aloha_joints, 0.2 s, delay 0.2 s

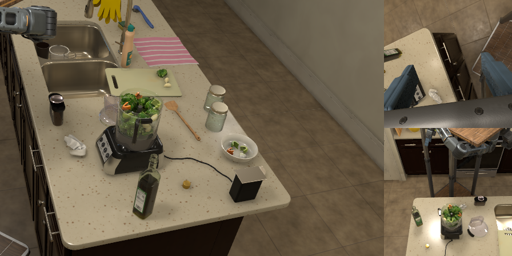R joints 88 107 66 99 90 109 -40, -62 -411 510, -8 -35 -93, -55 80 -25, 94. Torso joints 482. Camera -888 -1219 1355, 77 17 -61, 37 -91 21
[1.533, 1.872, 1.144, 1.728, 1.569, 1.908, -0.695, 1.00, 0.482]

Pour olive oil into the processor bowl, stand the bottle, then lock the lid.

[1.529, 1.864, 1.152, 1.726, 1.558, 1.883, -0.671, 1.00, 0.482]
